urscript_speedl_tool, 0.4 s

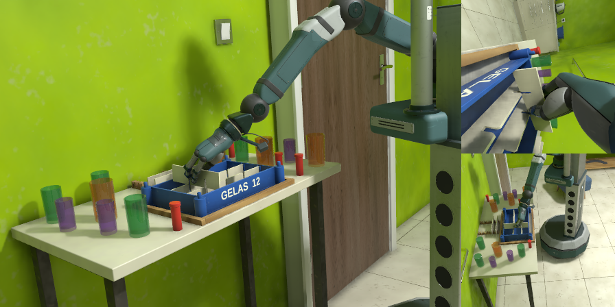R -120 339 1251, -52 81 29, -61 -12 -78, 0, tips 15 40 124, 21 54 125, 4 55 125. Base. Camera 411, -2 22 98, 100 8 0

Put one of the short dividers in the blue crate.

speedl(in_tool([0.011, 0.001, 0.018, 0.08, 0.06, -0.04]), a=5)
rq_move(254)
set_thumb([0.000, 0.000, 0.000])
set_index([0.000, 0.000, 0.000])
set_middle([0.000, 0.000, 0.000])
set_base([0.000, 0.000, 0.000])
